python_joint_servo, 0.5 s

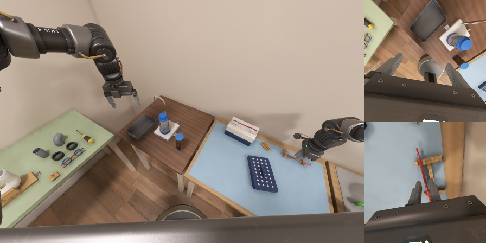R joints 78 67 -120 58 -51 16 32, 417 -693 39, 0 0 -100, 84 -54 0, 19. L joints 118 23 -128 84 -66 28 148, 600 261 310, 0 0 -100, 0 -100 0, 110. Torso joints 784. Base. Camera 128 -3 714, 66 -2 -75, -4 -100 0
right.servo_j([1.354, 1.161, -2.097, 1.014, -0.886, 0.278, 0.554])
right.gripper.move(0.019)
left.servo_j([2.052, 0.397, -2.241, 1.458, -1.152, 0.491, 2.586])
left.gripper.move(0.110)
torso.move(0.784)
base.move(0.000, 0.000, 0.000)

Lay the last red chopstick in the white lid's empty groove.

right.servo_j([1.309, 1.139, -2.091, 0.981, -0.852, 0.292, 0.560])
